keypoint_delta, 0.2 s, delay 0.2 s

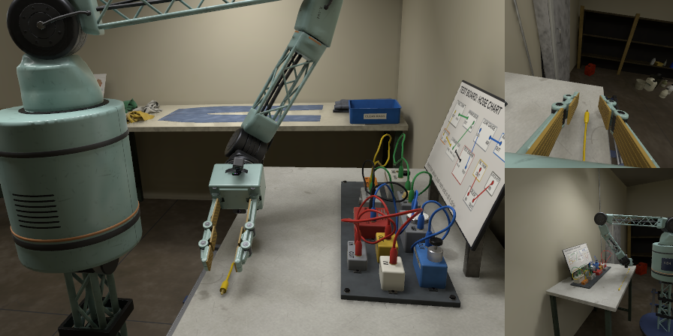R -80 442 781, -14 41 -90, -99 0 16, 52. Base. Camera 501, -2 31 95, 100 5 0

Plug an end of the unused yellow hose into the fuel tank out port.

R499503499501502501501502501 B500500500
